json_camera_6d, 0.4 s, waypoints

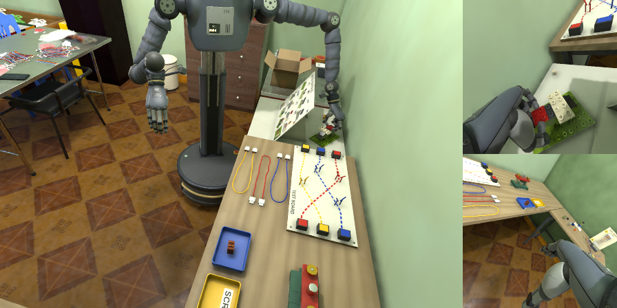R -264 -128 991, -7 74 67, 18 67 -72, 96, tips 15 -12 123, 21 106 124, 4 106 125, -13 107 122, -28 104 102. L 539 -140 1383, -22 76 61, -62 -59 52, 16, tips 17 -26 106, 17 -68 108, 7 -45 63, -11 -43 56, -22 -42 51. Base. Camera 845, 7 -74 -67
{"right": {"position": [-0.264, -0.128, 0.991], "rotation": [0.981, -0.072, 0.178, 0.180, 0.667, -0.723], "gripper": 0.096, "thumb": [0.015, -0.012, 0.123], "index": [0.021, 0.106, 0.124], "middle": [0.004, 0.106, 0.125], "ring": [-0.013, 0.107, 0.122], "little": [-0.028, 0.104, 0.102]}, "left": {"position": [0.539, -0.140, 1.383], "rotation": [-0.752, 0.265, -0.604, -0.622, -0.590, 0.515], "gripper": 0.016, "thumb": [0.017, -0.026, 0.106], "index": [0.017, -0.068, 0.108], "middle": [0.007, -0.045, 0.063], "ring": [-0.011, -0.043, 0.056], "little": [-0.022, -0.042, 0.051]}, "base": [0.000, 0.000, 0.000]}

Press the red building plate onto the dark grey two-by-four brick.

{"right": {"position": [-0.263, -0.128, 0.990], "rotation": [0.981, -0.072, 0.178, 0.180, 0.667, -0.723], "gripper": 0.096, "thumb": [0.015, -0.012, 0.123], "index": [0.021, 0.106, 0.124], "middle": [0.004, 0.106, 0.125], "ring": [-0.013, 0.107, 0.122], "little": [-0.028, 0.104, 0.102]}, "left": {"position": [0.539, -0.139, 1.384], "rotation": [-0.752, 0.265, -0.603, -0.621, -0.591, 0.515], "gripper": 0.021, "thumb": [0.017, -0.022, 0.107], "index": [0.017, -0.072, 0.108], "middle": [0.007, -0.045, 0.063], "ring": [-0.011, -0.043, 0.055], "little": [-0.022, -0.042, 0.050]}, "base": [0.000, 0.000, 0.000]}
